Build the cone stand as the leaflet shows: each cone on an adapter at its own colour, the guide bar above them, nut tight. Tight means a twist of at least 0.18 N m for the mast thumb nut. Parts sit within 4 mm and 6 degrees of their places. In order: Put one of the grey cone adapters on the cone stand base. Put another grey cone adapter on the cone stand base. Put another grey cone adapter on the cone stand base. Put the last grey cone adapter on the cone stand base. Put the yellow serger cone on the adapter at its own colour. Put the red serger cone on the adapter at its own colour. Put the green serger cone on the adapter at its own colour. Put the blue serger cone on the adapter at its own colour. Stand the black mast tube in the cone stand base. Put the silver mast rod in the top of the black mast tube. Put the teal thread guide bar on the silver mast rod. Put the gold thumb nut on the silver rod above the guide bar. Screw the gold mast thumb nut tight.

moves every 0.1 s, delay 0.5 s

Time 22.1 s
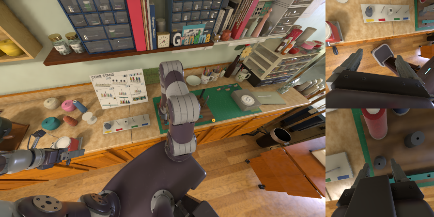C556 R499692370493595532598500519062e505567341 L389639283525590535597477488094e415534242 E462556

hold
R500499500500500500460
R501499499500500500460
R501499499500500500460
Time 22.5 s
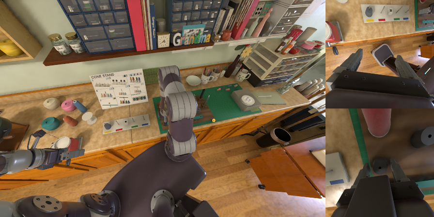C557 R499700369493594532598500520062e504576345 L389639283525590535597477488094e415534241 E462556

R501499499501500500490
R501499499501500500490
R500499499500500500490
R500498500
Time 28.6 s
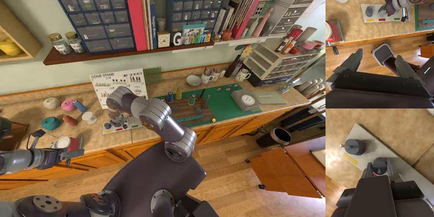C556 R406699350472594517550500587043e456586322 L389639283525590535597477488094e416534241 E462556

hold
hold
hold
hold
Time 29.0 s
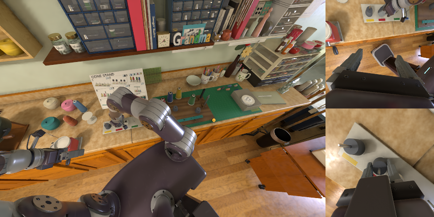C556 R406699351471594517550500587043e455586322 L389639283525590535597477488094e416534242 E462556

hold
hold
R502486500
R504472501
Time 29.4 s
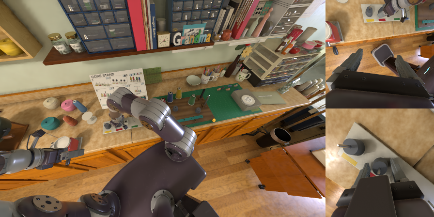C557 R406699350472594517550500587061e455586322 L389639283526590535597477488094e416534241 E462556

R515463504500503500500
R528463507500505500503
R540474511499507500500
R549488515499510499500
R553495517499511499500
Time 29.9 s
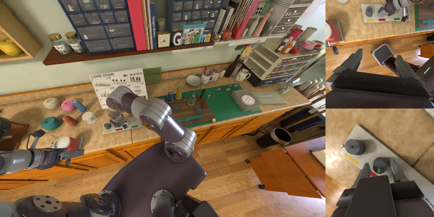C557 R407693351471594517550500587061e457581321 L389639283526590535597477488094e416534241 E462556

R553497517499512499503
R554498517500513499500
R555499517500513499500
R556500517499514499500e530497508 Le500499500
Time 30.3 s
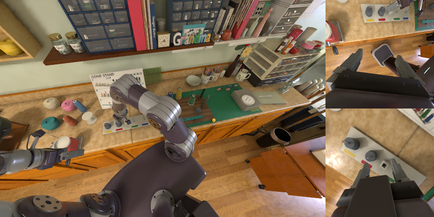C556 R419682355472594519557500582064e465570322 L389639283526590535597477488094e416534242 E462556

R557500518499515499504e534500504 Le500499500
R557500517500515499500e532500505
R557500517500515499500e530499506 Le501501500
R558500518499516499500e530500507 Le500499500
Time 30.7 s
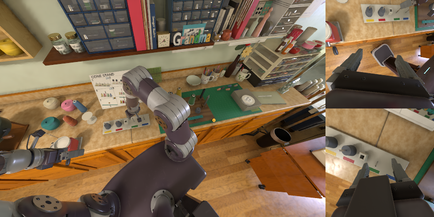C557 R444681362478595524573500568067e478564327 L389639283526590535597477488094e416534241 E462556

R558500518499517499500
R558500517500518500500
R558500517500517500500
R559500517500517499500
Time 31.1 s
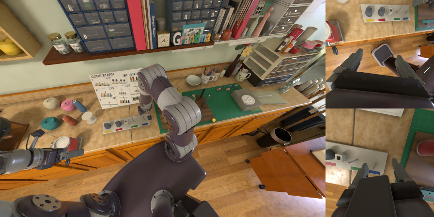C556 R467680369484595527587500550071e492563327 L389638283526590535597477488094e416534241 E462556

R559501515500517499500e527499516
R559501515500517499500e528498519 Le498499501
R557500515500516500500e528498520 Le500500499
R554500513500515500500e528500517
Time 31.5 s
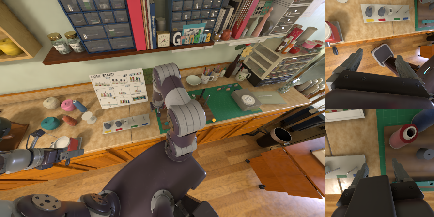C557 R487681376491595529596501529071e500563329 L389638283526590535597477488094e416534241 E462556

R548501511500512500500e526500516 Le499499501
R534506507500508500500
R520510502500505500500
R510507499
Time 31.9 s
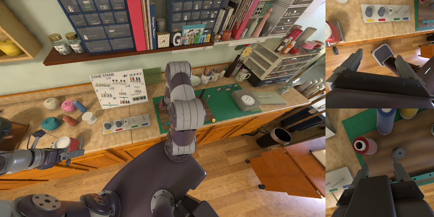C556 R510682383498595530600500505071e511564335 L389639283526590535597477488094e415534242 E462556

hold
hold
hold
hold
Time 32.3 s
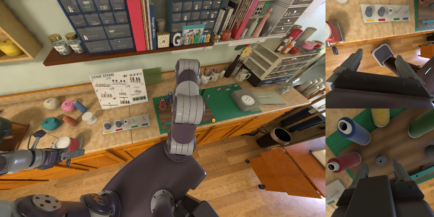C557 R525684388503596529599500489071e520565341 L389639283525590535597477488094e414534242 E462556

hold
hold
hold
R499499498
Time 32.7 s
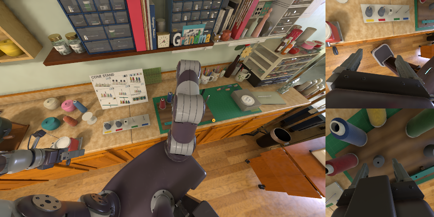C557 R527685388503596529599500488071e522567342 L389640283525590535597477488094e415534242 E462556

hold
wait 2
R498508500500499500500
R496517500500498500496e498517503 Le500501500
R495522500e497523500 Le500502500
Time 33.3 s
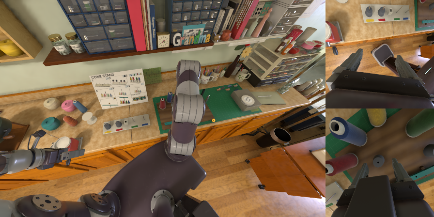C557 R527685388503596529599500488071e522567341 L389640283525590535597477488094e415534242 E462556

R496522500501499500493e497523499 Le501501501
R498519500e498521500 Le500500500
R499515499e499517499 Le499500500
R499511498e499511500
R500506499e500506501
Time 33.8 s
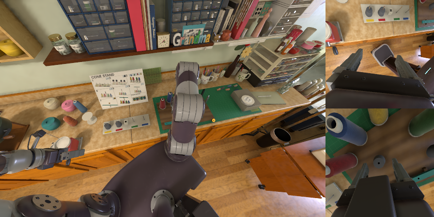C557 R526689388503596529599500489067e521571343 L389639283525590535597477488094e415534242 E462556

R500502499e500503500
Re500500499
hold
R500499499500499500460
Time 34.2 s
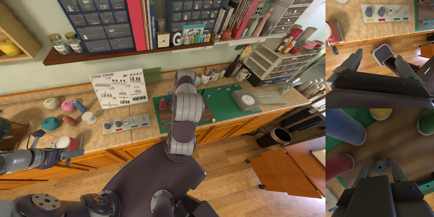C557 R525699388503596529600500490060e521580343 L389639283525590535597477488094e415534241 E462556

R500499499500499500460
R500499499500500500460
R501499499500500500490
R501499499500500500490
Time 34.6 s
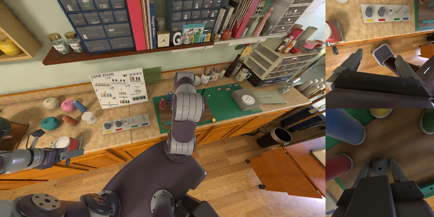C557 R525699388503596529600500490060e521581343 L389638283525590535597477488094e415534241 E462556

R500499499500500500490
R500498499
R500491498
R500483499e500484499 Le500499500
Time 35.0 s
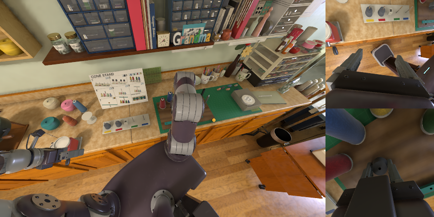C557 R525699388503596529600500491044e521581342 L389638283525590535597477488094e415534241 E462556

R500476499e500477501 Le500498500
R501473499e500474500 Le499499500
R501477499e500478500 Le500500501
R500484499e500486499
R500492499e500492500 Le500500500
hold
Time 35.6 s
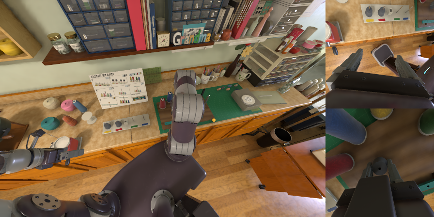C557 R525696388503596529600500491044e520577342 L389638283525590535597477488094e415534241 E462556

R501499499
hold
hold
R487496495500497500500
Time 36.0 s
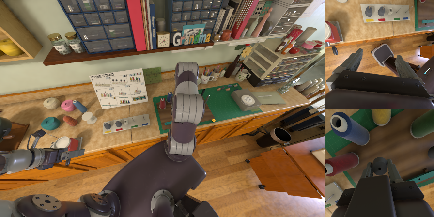C557 R525687388503596529600500491044e520569342 L389639283526590535597477488094e415534242 E462556

R473493490500493500500
R462490485500489500500e480492485 Le500500499
R453488483500486500500e475491481
R448488481500485500500e473490482
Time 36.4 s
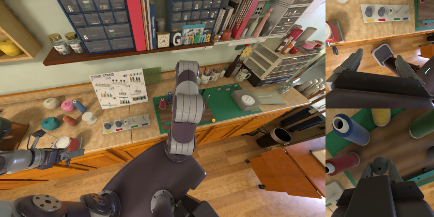C557 R525686388503596529600500491044e521568342 L389639283525590535597477488094e415534241 E462556

R446489481500484500500
R445490482500483500500
R445490482500483501500
R445491481499484501500
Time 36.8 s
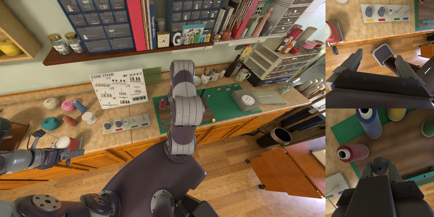C557 R513683384499596530600500504044e515565339 L389639283525590535597477488094e415534241 E462556

R445492480499483501500e472494490 Le500501500
R444493479500483500500e470494492
R444494479500483501500
R444494479500484501500
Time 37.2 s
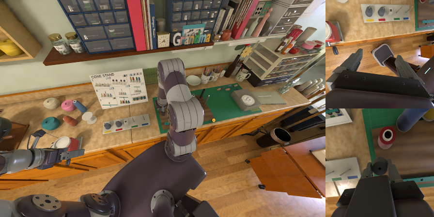C557 R488679375491595529595499531044e502560332 L389639283525590535597477488094e415534242 E462556

R446494479500485501500
R446495480500485500500
R450497480500486500500
R461501484500490501500
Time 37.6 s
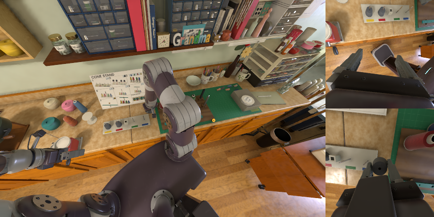C557 R465677368484596525584500554044e490559328 L389640283525590535597477488094e415535242 E462556

R475505489500494501500
R488509494500497501500
R497511498
R500507499
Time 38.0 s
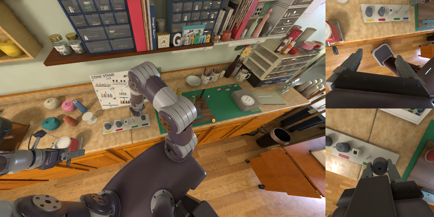C556 R445676361480596521572499569044e482560324 L389640283525590535597477488094e415534242 E462556

R501502499
hold
hold
hold
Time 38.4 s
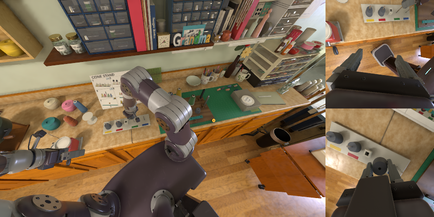C556 R436680357478596520566500575044e475564323 L389640283525590535597477488094e415534242 E462556

hold
hold
R502499500
hold
hold
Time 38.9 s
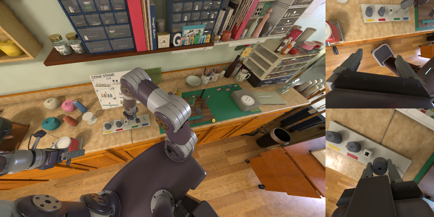C556 R436680357478596520566500575044e475565323 L389640283525590535597477488094e415534242 E462556

R501499500
hold
R501500500
R501506500
R501512500
R501514500
R501516500
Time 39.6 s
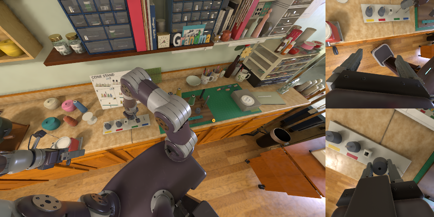C556 R436680357478596520566500575044e475564323 L389640283525590535597477488094e415534242 E462556

R501522499e495520505
R501526499e496525504 Le504503498
R502524500e498524503 Le501500500
R502520500e499520502 Le498498501
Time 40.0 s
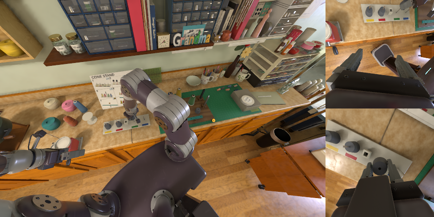C556 R436684357478596520566500575044e473568325 L389640283525590535597477488094e415534242 E462556

R501515500e500516500 Le498499501
R501510500e499511501
R502504499e499506501
Re500502500
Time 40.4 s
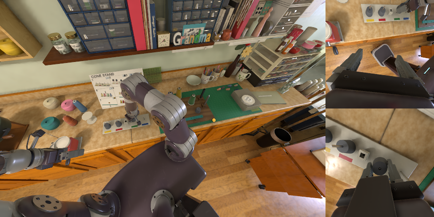C557 R436693357478596519566500575044e471576327 L389638283525590535597477488094e416534241 E462556

R501500500
hold
R501500500500500500516
hold
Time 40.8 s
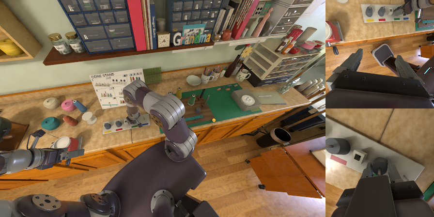C556 R436700357478596520566500575044e471581327 L389639283525590535597477488094e416534242 E462556

hold
hold
hold
hold
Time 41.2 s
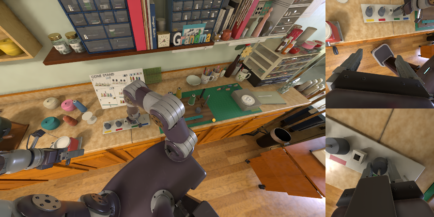C556 R436700358478596520566500575045e471581327 L389639283525590535597477488094e416534242 E462556

R501485499
R503469500500501500504e514479489 Le500500501
R511460501500503500500
R522458503500505500500
R538472507500509500500
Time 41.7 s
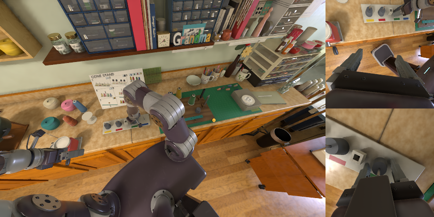C556 R436700358478596520566500575060e471581327 L389639283525590535597477488094e416534241 E462556

R551488510500512500500
R556497511499514500500e531495499 Le499500500
R557500511499516500505e534501495 Le500499500
R559500511500517500500e532500498
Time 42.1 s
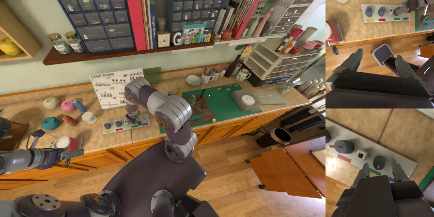C557 R439686358478595521568500573064e479569322 L389639283526590535597477488094e416534241 E462556

R560500511500518499500e527497503
R561500511500518499500e524494510 Le500500500
R561500512500519499500e524495511
R562501512500520499500e526498508
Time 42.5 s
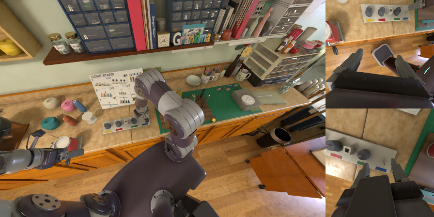C557 R460681362482595524581501559064e493565320 L389639283526590535597477488094e415534241 E462556

R562501511500519499500e527499507
R563500510501520499505
R563500510501520500500
R563500510500519499497
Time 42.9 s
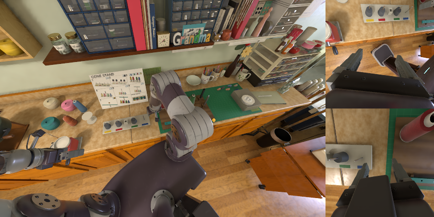C556 R484681367489595528594501535069e503564322 L389639283526590535597477488094e415534242 E462556

R564500509500519499500e529501512
R563500508500518499500e530501513
R563500509501517499500e531503511
R563501508501517499500e530507506
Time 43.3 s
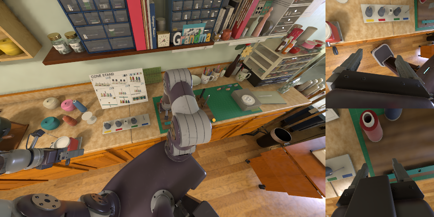C557 R505681371496595530599501511074e511563323 L389638283526590535597477488094e415534241 E462556

R563500508501516499500e529508504
R562499507500515499500e528508504
R560498507500514499500e527510503 Le501500500
R555499507500512499500
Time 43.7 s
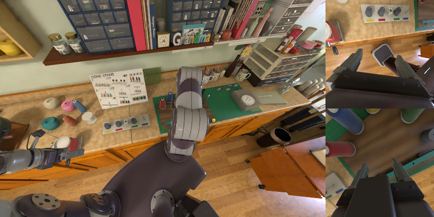C556 R533682377506595529598501480071e525565329 L389639283526590535597477488094e415534242 E462556

R548500506500510499500
R533505504501507499500
R517509501501504499500
R507506499
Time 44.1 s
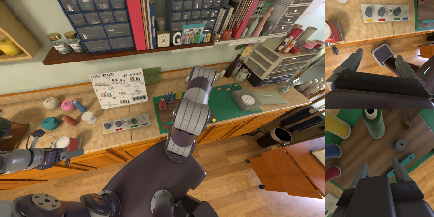C557 R558681381512595528591501458071e537568331 L389638283525590535597477488094e415534241 E462556

R502501499
hold
hold
hold
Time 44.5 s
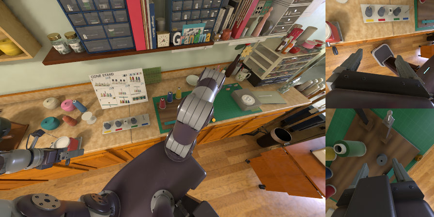C557 R574682383515595526585501448071e543572332 L389638283525590535597477488094e415534241 E462556

hold
hold
R499499499
hold
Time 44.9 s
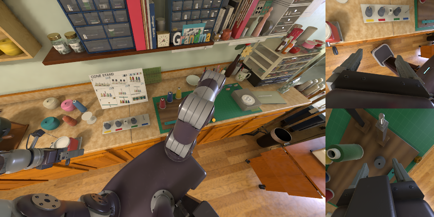C557 R576684383516595526584500446071e545574333 L389638283525590535597477488094e415534241 E462556

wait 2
R497511499
R495524499500499500491
R496528499
R498525500500499500492
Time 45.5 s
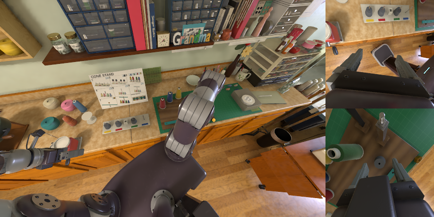C557 R576684383516595526584500446071e545573333 L389638283525590535597477488094e415534241 E462556

R499518499
R500510499
R499504498
hold
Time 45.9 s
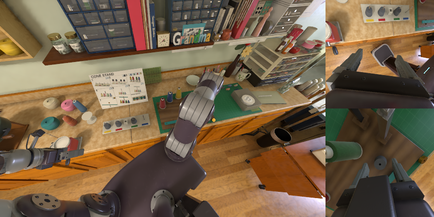C557 R575693384516595526585500447062e546580336 L389638283525590535597477488094e415534241 E462556

hold
R500499499500500500460
R500499499500500500460
R500499499500500500460
